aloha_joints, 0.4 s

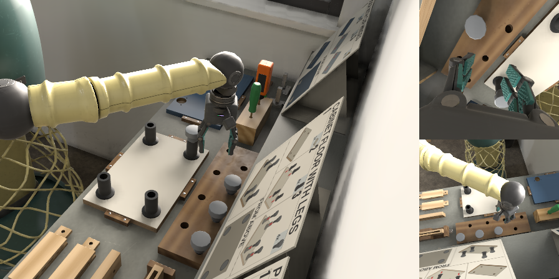R joints 101 5 84 74 102 88 -58, 786 211 139, 0 0 -100, -80 -60 0, 65. Torso joints 548. Camera 1275 -552 894, -43 64 -63, 79 61 9
[1.770, 0.079, 1.471, 1.299, 1.786, 1.541, -1.007, 0.58, 0.548]

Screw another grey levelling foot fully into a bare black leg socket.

[1.735, 0.071, 1.494, 1.223, 1.747, 1.562, -1.813, 0.58, 0.548]
